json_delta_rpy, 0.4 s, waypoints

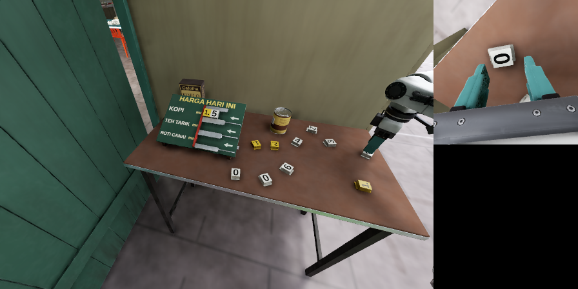R 369 -582 50, 0 0 -100, 9 100 0, 52. Base. Head -49 43. Camera 497 132 477, 48 -55 -68, -75 -66 0

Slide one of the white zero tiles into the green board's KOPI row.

{"arm": {"position": {"x": -8.0, "y": -5.3, "z": -9.7}, "rotation": {"roll": -0.3, "pitch": 0.2, "yaw": -0.1}}, "head": {"pan": 0.1, "tilt": 0.0}}
